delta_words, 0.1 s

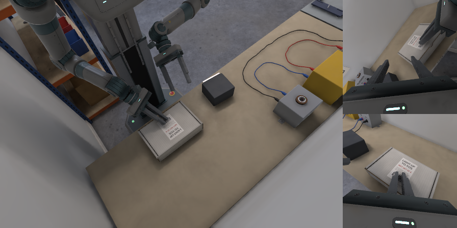R -150 829 428, 67 67 -32, -43 0 -90, 12. L -63 744 559, 32 50 -80, -86 50 -3, 80. Base. Camera 908, -12 87 48, 99 14 0

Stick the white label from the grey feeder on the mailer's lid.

R down 7 away 1 tipaway 0 L right 0 tipaway 0 B500500500
